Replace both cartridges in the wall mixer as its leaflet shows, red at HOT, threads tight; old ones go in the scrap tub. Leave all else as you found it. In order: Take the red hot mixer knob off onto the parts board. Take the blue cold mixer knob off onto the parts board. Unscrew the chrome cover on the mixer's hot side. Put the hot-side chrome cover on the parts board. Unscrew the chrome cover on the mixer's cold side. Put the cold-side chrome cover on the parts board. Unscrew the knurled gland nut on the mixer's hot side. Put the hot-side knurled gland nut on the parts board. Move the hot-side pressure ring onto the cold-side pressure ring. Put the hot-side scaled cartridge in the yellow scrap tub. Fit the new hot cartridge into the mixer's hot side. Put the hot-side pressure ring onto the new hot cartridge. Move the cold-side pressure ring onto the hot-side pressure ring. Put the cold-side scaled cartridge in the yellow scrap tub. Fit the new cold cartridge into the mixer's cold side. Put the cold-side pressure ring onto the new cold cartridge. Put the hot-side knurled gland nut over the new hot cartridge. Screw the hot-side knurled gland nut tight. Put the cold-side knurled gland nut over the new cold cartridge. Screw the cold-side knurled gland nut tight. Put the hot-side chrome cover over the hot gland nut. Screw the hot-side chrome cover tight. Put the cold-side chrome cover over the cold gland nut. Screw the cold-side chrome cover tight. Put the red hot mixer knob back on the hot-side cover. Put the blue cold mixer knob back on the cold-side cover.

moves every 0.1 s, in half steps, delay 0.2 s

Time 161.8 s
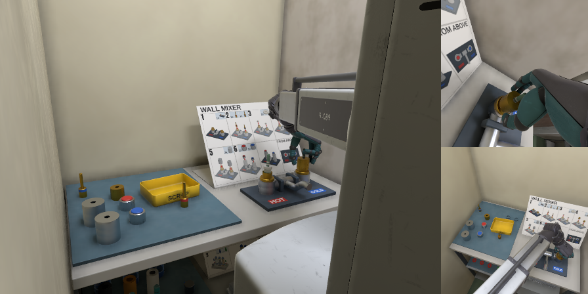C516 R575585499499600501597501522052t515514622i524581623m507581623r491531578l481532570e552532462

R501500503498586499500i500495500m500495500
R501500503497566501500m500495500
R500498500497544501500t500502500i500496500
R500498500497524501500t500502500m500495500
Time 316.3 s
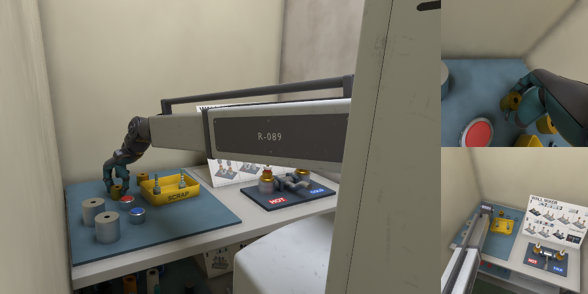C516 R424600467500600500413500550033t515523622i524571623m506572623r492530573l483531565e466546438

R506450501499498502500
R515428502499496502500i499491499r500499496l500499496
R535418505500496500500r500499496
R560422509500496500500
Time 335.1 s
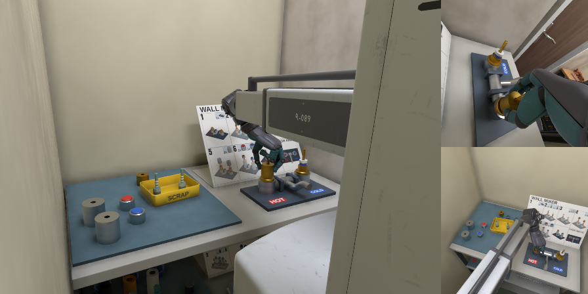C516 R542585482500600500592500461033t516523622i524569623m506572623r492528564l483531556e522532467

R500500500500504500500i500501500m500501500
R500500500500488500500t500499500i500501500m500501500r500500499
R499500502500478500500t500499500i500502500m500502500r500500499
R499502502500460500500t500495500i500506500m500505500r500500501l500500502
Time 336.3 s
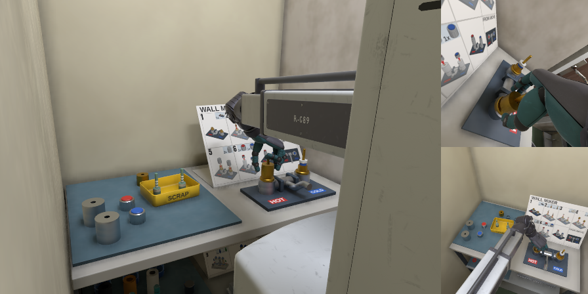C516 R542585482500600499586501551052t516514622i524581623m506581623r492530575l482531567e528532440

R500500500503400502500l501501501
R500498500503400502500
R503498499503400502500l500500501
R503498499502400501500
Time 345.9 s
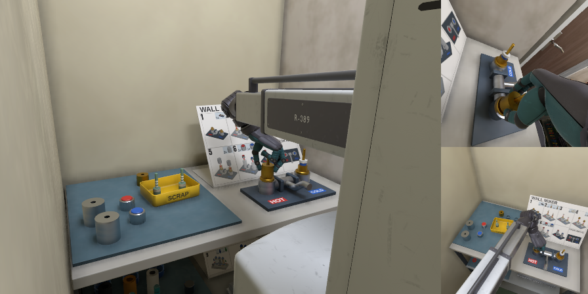C516 R542585482500600501598501481033t515523622i524570623m506571623r492529564l483530557e521533459

R499500502498524499500
Rt500499500i500501500m500501500
Ri500501500m500501500
Rt501498500i500502500m500502500r500500499
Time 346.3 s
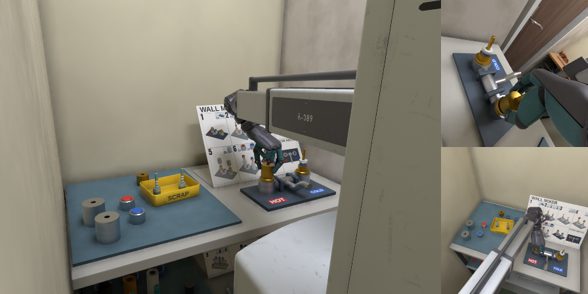C516 R542585482500600500586500449035t515522622i524571623m507573623r493529565l483530557e522533469

Rt500495500i500507500m500505500r500500502l500500502
Rt500493500i500508500m500507500r499501505l500499505
R502500501499498502500r499501506l500501508
R502500501499496502500l500501506
R502500501500490500500r500501503l500501504
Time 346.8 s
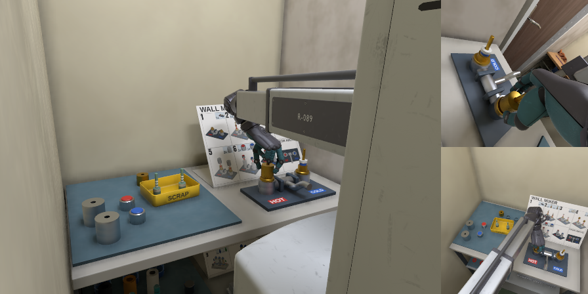C516 R542585482500600500585500448045t515517622i524577623m507578623r492529567l483530559e522533469

R499500502500482500500r500501503l500502507
R499502502500466500500r500501503
R499502502500444500500r499501503
R500500500500426500500r499500502
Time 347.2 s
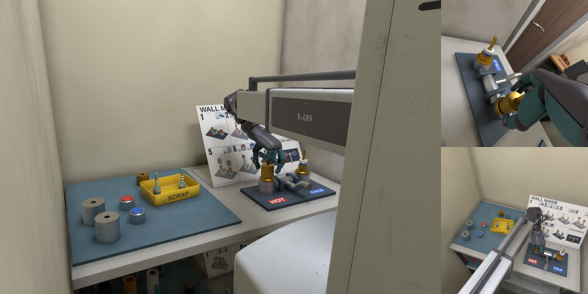C516 R542585482500600500589500454051t515514622i524580623m507581623r492530573l482531565e522533468

R500500500502412501500r500500502
R498500499503402499500
R498500499503400499500l500500501
R498500499502400501500
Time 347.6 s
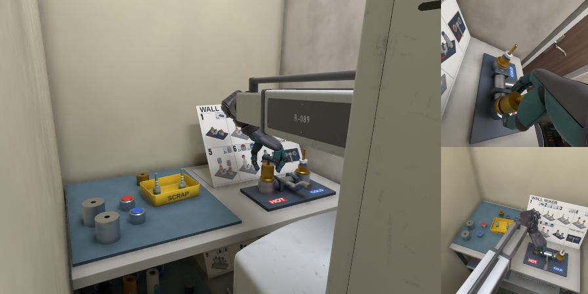C516 R542585482499600499600501503052t515514622i524580623m507581623r491531577l482532570e522533455

R500498500502400501500
R500498500502398501500
R500498500502400501500
R500500500503400502500
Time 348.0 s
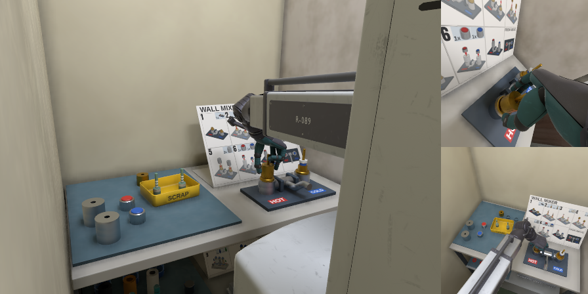C516 R542585482500600499573501569052t515514622i524580623m507581623r492531578l482532570e530532437

R501500498503400502500
R503498499503400502500
R503498502502400501500
R503498502501400503500
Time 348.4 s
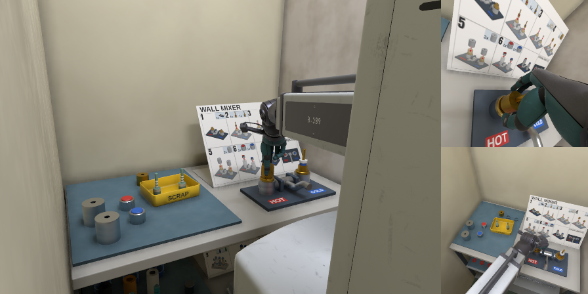C516 R541586481501600499499501600052t515514622i524580623m507581623r492531578l482532570e550532430

R502500501501400503500
R502500501501400503500t500503500i500496500m500497500
R501500503498400503500t500504500i500494500m500495500
R501498503498402503500t500504500
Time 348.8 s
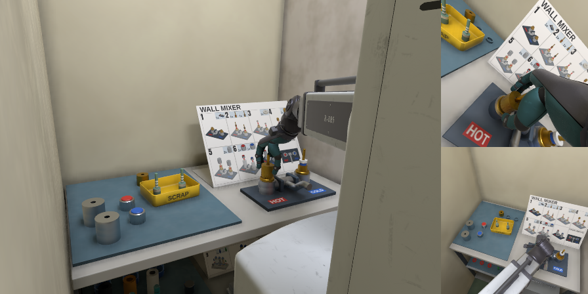C516 R542586481502600500433501574052t515514622i524580623m507581623r492531578l482532570e563532440

R502498504499412502500t500503500i500495500m500495500
R501498503499428502500i500495500m500495500
R501500503497450501500t500502500m500495500
R502500501497470501500t500502500i500496500m500495500
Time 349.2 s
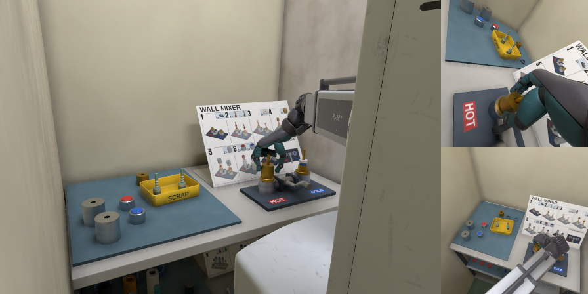C516 R542585481501600501402501517041t515518622i524574623m507575623r492531578l482532570e568532456

Rt500504500i500496500m499500500
Rt500505500i499500500
Rt500505500
Rt500502500i499497500m500498500
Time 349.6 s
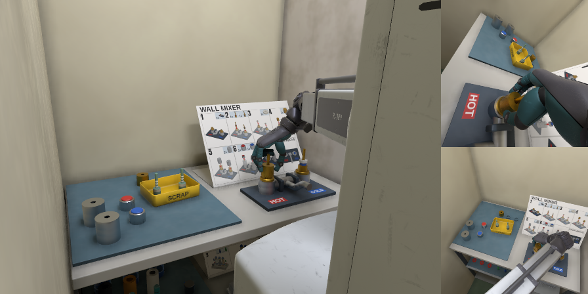C516 R542585481500600501400500499036t515520622i524571623m506572623r492531578l482532570e568533460

R499500502499502502500t501512497i499490499m500492498r500499498l501500499
R499500502500506500500t502527491i498482496m500484495r500499496l502499497
R502500501500516500500t505540481i497476493m500477491l502499496
R501500503500528500500t505541480i497476493r500499496l502499496
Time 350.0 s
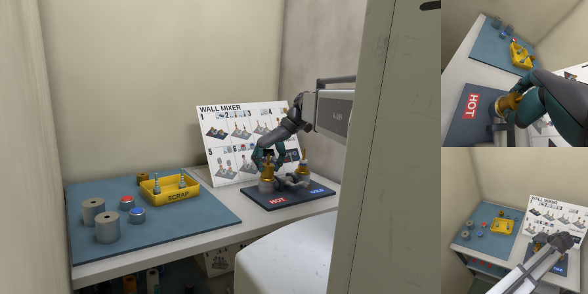C516 R542585481500600500400500499034t515522622i524570623m506572623r492531578l482532570e568533461

R501500503500540500500t506542479i497475492m499476490r500499496l502499496
R499500502500552500500r500499496l501499496
R499500502500558500500r500499496l501499496
R499500502500560500500r500499496l501500497
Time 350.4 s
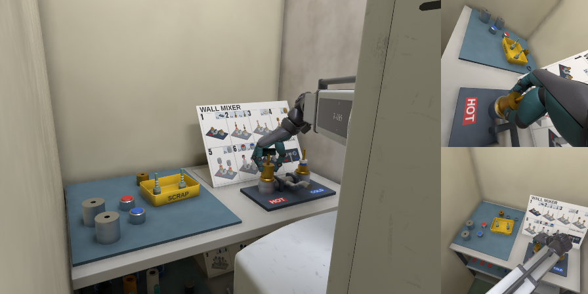C516 R542585481500600500402500518031t515524622i524569623m507571623r492530574l483531565e568533455

R501500503500560500500r500499496l501500497
R501500503500560500500r500499496
R499500502501560498500
R500500500501560498500t505541479r500500496l500501499
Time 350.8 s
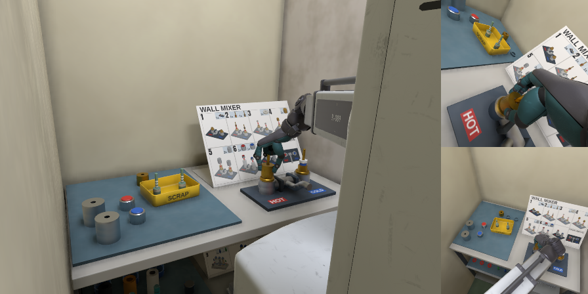C516 R542585481500600499418500557030t515524622i524569623m506571623r492529569l484530561e565532444

R502500501500560500500
R502500501500560500500
R500500500501560498500i496474492r499500497l500501499
R500500500501560498500
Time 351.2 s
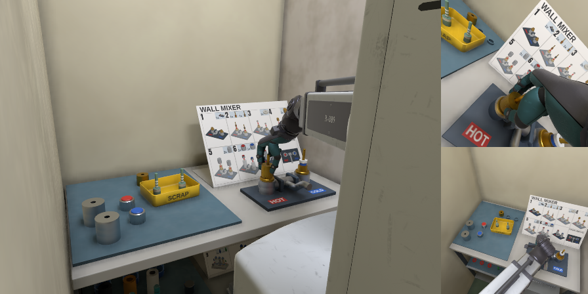C516 R541585481500600499451500587030t515525622i524569623m506571623r492528566l483530558e559532435

R502500501500560500500
R502500501498562499500
R503500502498562499500
R504500500499562497500
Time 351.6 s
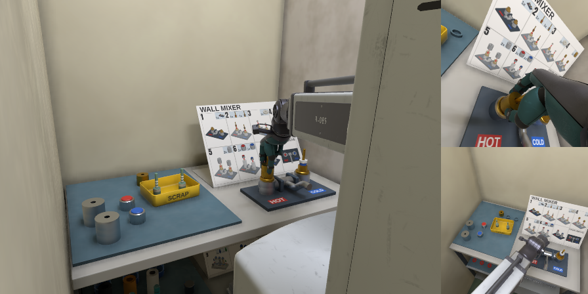C516 R541585482499600500497500600030t513525622i523569623m506572623r492528564l483531557e548532429

R504500500499554497500t511541479i497476492
R506500499498540499500
R506500499498528499500t515542479m498474489
R507500497498524499500
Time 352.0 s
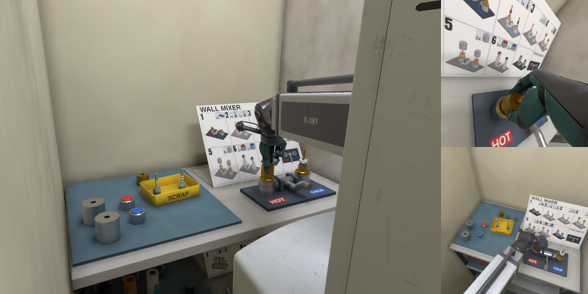C516 R541585482499600501536500593030t508525621i524567623m507572623r492528564l483531557e539532430

R503500499500492500500t519542478i496479493m498473488
hold
hold
Rt517542478i496477493m499475489
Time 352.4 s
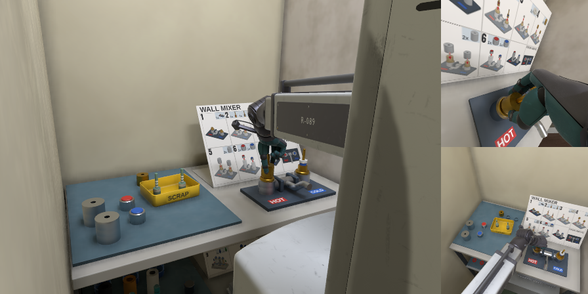C516 R541585482499600501538499592029t508524621i525566623m505572623r492528564l483531557e539532430

hold
R499498502t510523492i498488497m500487495
Rt500499500i499500500m503500500r500501500
Ri499501500m503501500r500500501
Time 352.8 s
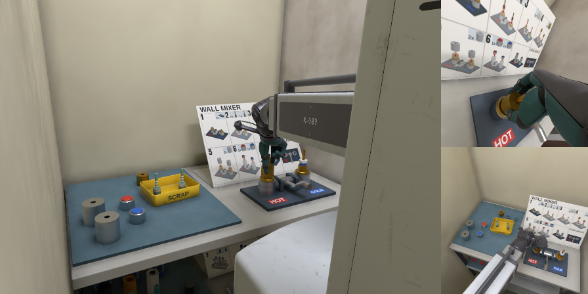C516 R541585482499600501538499593029t509525621i525567623m503571623r492528564l483531557e539532430

R499498502i499501500m501501500r500499500
Rt501500500i500501500m501501500r500500499
Rr500500499
R500490500t501496500i500504500m501504500r500501500l500500501
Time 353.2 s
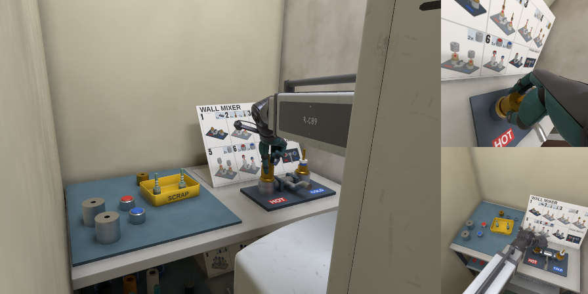C516 R541585482499600501538499592035t509522622i525569623m505574623r492528565l483531557e539532431

R502474501t504492500i499508500m500508500r500500504l499501504
R501452503500498500500t505493500i499509500m500509499r499502509l500500506
R501430503500494500500t504497500i499506500m500504499l500500510
R496424502500490500500m500499500r499502508l500501507
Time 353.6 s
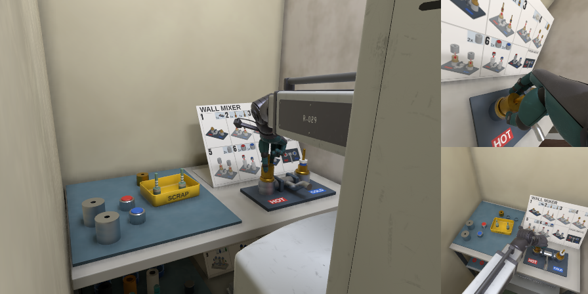C516 R541581482499600501538499592045t511517622i525575623m506580623r492529567l482532559e539528430

R489434503500488500500t501501500m500497500
R466454505498486499500m500497500r500501503l500501502
R435478509498484499500t501501500m500498500l500501502
R412498514500484500500l500500504
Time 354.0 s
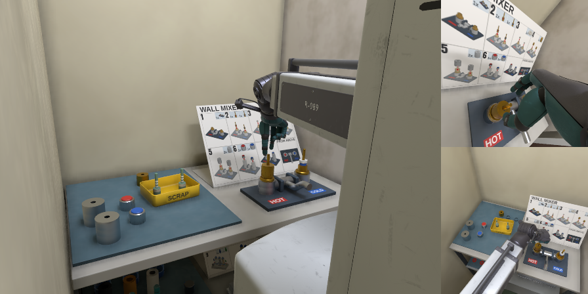C516 R539567482499600501532499595049t514516622i524579623m506581623r491531576l482532567e538517430

R400514513499484502500m500499500
R396522513499484502500
R394526515500484500500
R394526515500484500500
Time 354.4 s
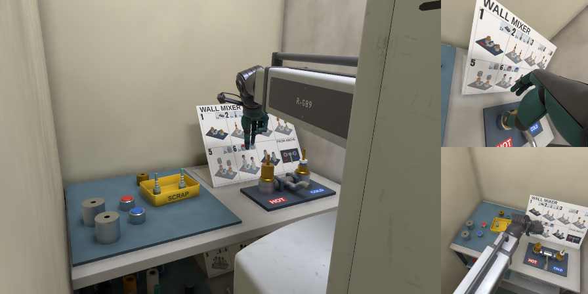C516 R521567485500600500520500598047t515516622i524579623m506579623r491532578l482532570e524518434

R394526515499484502500
R394526515501484503500
R394526515501484503500
R396524513499484502500
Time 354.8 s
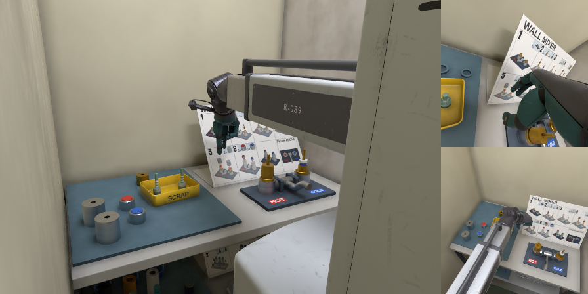C516 R498572488500600500509500600047t515517622i524579623m506579623r491532578l482532570e508522438

R396524513500484500500
R396526516500484500500
R394526515501484503500
R394524515501484503500
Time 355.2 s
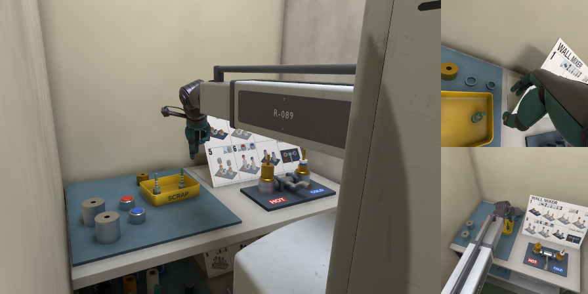C516 R479577490500600500499500600047t515517622i524579623m506579623r491532578l482532570e495525441

R397524514500484500500
R400524513500484500500
R403524513501484503500
R417520512501486503500
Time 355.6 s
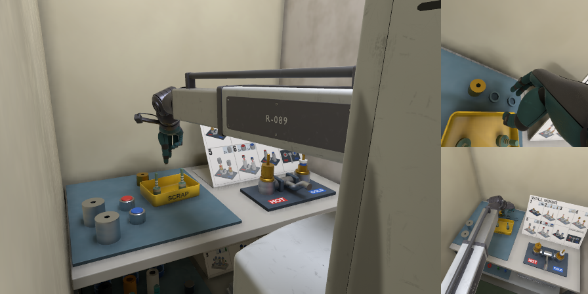C516 R456582493501600500487500599047t515517622i524579623m506579623r491532578l482532570e477530446

R441514508499488502500
R468508506
R488502504
R499500502502498501500
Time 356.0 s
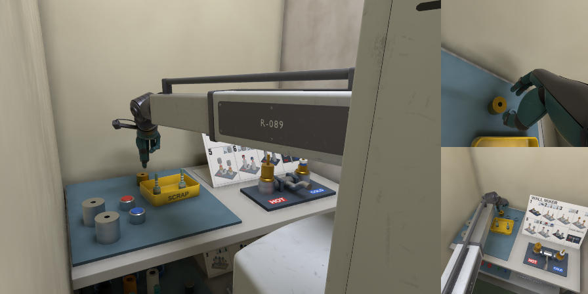C516 R438587495501600499477501597047t515517622i524579623m506579623r491532578l482532570e463534450

hold
hold
R504510498
R506524494
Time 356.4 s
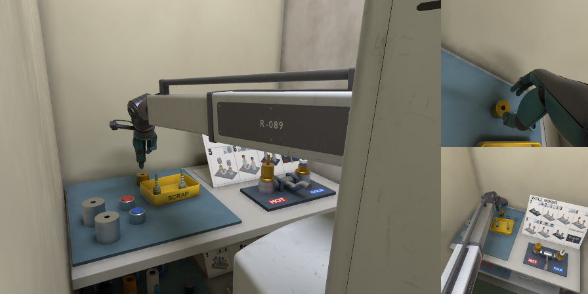C516 R437587496500600500475500597047t515517622i524579623m506579623r491532578l482532570e463534450

R506534494
R503538499500498500500i500499500m500498500
R502540501t500504500i500496500m500496500
R502540501m500496500
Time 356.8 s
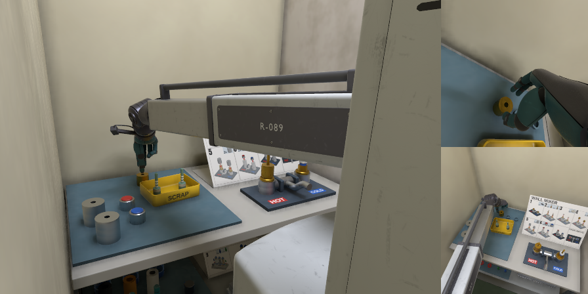C516 R437592494500600500475500597047t515517622i524579623m506579623r491532578l482532570e463540449

R502530501
R502520501t500499500i500498500
R502510501t500504499i499496499m500496499r500499498l501500499
Rt500499500i500499500m500499500r500499500l500500501
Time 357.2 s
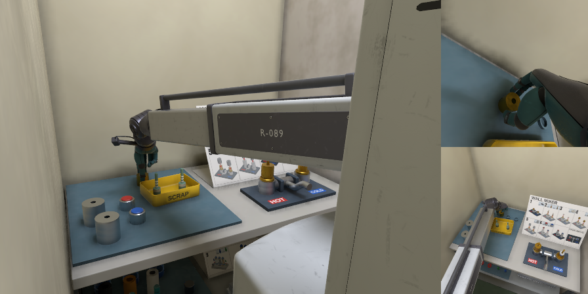C516 R437600494500600500475500597040t515520622i524575623m506575623r491532578l482532570e463546449

Rt500501500
hold
Rt501507499i500496499m500496499r500500498l501500499
Rt501514497i499492499m500493498r500499496l502499496
Rt501517496i499491499m500491498
Rr500499496l502499496
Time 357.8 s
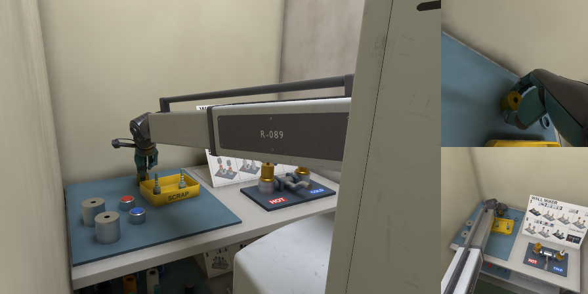C516 R437600494500600500475500597037t515521621i524573623m506573623r491531579l481532570e463546449

Ri499492499m500491498r500499496l502500496
R502490501r500499496l501500496
R502474501r500499496l501499496
R503450502499496502500r500499496l501499496
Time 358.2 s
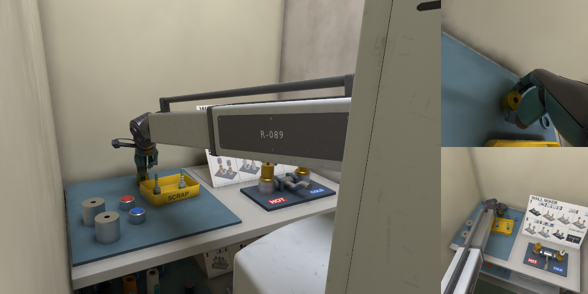C516 R437600494500600500475500597033t515523621i524571623m506572623r491530574l484531564e463546449

R508428503499490502500r500499496
R522412502500488500500r500499496l500500498
R546410502500488500500r500499496l500501498
R570422505500488500500
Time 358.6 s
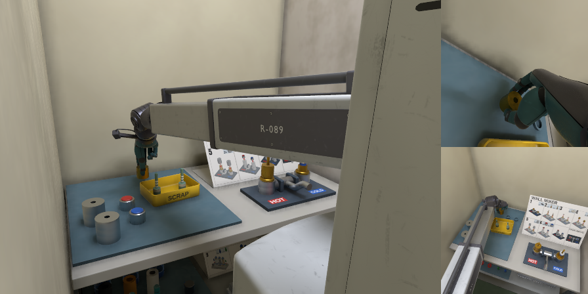C516 R438589495500600500470500595033t515523622i524571623m506572623r492528570l484530560e466534449

R590444506500488500500r500500496l500501499
R603466505500488500500
R610480505500486500500
R612484506500486500500
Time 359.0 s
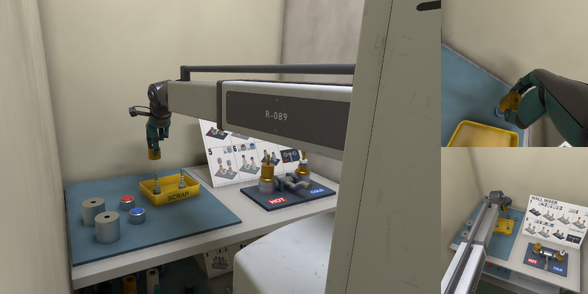C516 R454575495500600500462500593033t515523622i524571623m506572623r492528566l483531557e484523450

R612486508500488500500
R612486508498488499500
R612488506498488499500
R612488506500488500500
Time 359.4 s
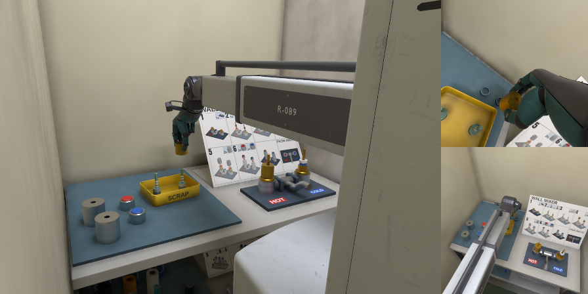C516 R477571496499600500453499588033t515523622i524571623m506572623r492528566l483531557e507521450

R612488506500488500500
R612488506498488499500
R611486507498488499500
R611486507501488498500
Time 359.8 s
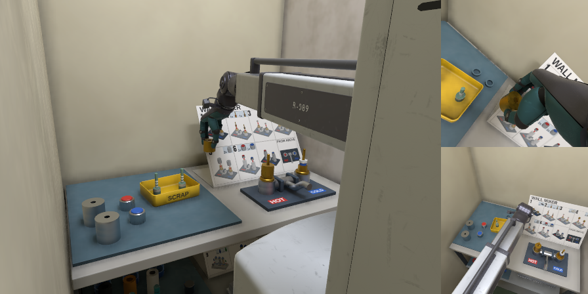C516 R500569496499600500445499584033t515523622i524571623m506572623r492528566l483531557e528519451

R611486507501488498500
R610488505498488499500
R610488505498488499500
R612488506498488499500
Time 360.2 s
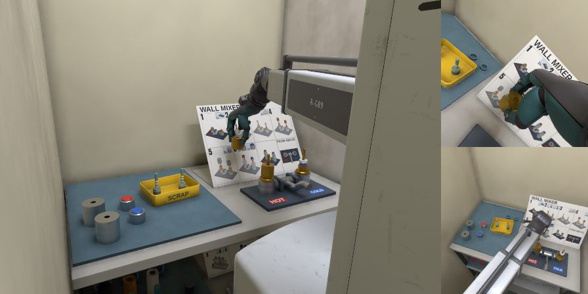C516 R524566497500600501438499578033t515523622i524571623m506572623r492528566l483531557e549517453

R611488507498488499500
R609488506500488500500
R609488506500488500500
R607490505498488499500
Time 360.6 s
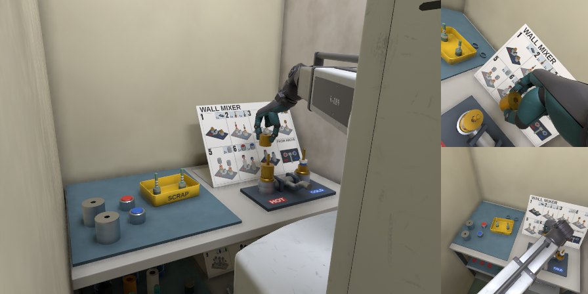C516 R544564498499600500432500573033t515523622i524571623m506572623r492528566l483531557e565515455

R605494506499488497500
R586502506499488497500
R557512503500490500500
R529514502500494500500
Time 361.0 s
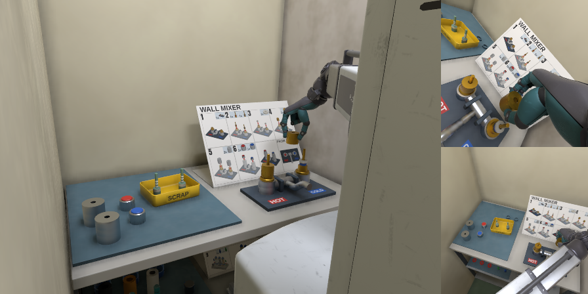C516 R569562499500600500425499566033t515523622i524571623m506571623r492528566l483531557e589514459

R511508502
hold
R499500502498500499500
hold
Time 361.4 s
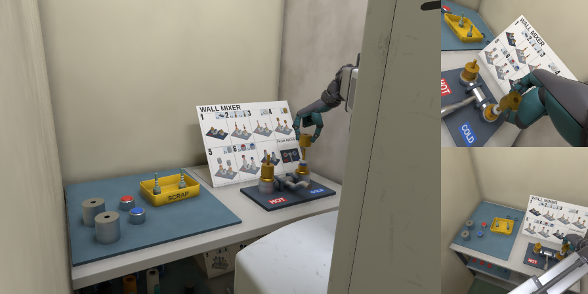C516 R575564499499600500422499563033t515523622i524571623m506571623r492528566l483531557e593515460

hold
R500512500
R500524500
R499534502
